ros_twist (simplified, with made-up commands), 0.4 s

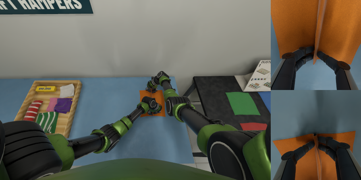R 617 -151 16, 1 -4 -100, 0 -100 4, 8, tips 0 -12 143, 12 14 145, -12 13 145. L 405 -151 16, 0 5 -100, 0 -100 -5, 8, tips 0 11 143, 12 -14 146, -12 -14 145. Base. Head 0 60. Camera 98 -1 950, 50 0 -87, 0 -100 0

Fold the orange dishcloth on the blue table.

right_twist: {linear: {x: 0.002, y: 0.000, z: -0.004}, angular: {x: -0.11, y: 0.01, z: 0.00}}
right_gripper: {position: 0.000}
right_thumb: {thumb_x: 0.000, thumb_y: 0.009, thumb_z: -0.002}
right_index: {index_x: 0.000, index_y: -0.007, index_z: -0.002}
right_middle: {middle_x: 0.000, middle_y: -0.009, middle_z: -0.003}
left_twist: {linear: {x: -0.001, y: -0.001, z: -0.003}, angular: {x: 0.09, y: -0.01, z: 0.00}}
left_gripper: {position: 0.000}
left_thumb: {thumb_x: 0.000, thumb_y: -0.006, thumb_z: -0.003}
left_index: {index_x: 0.000, index_y: 0.006, index_z: -0.002}
left_middle: {middle_x: 0.000, middle_y: 0.008, middle_z: -0.001}
cmd_vel: {linear: {x: 0.000, y: 0.000}, angular: {z: 0.000}}
head: {pan: 0.00, tilt: 0.00}
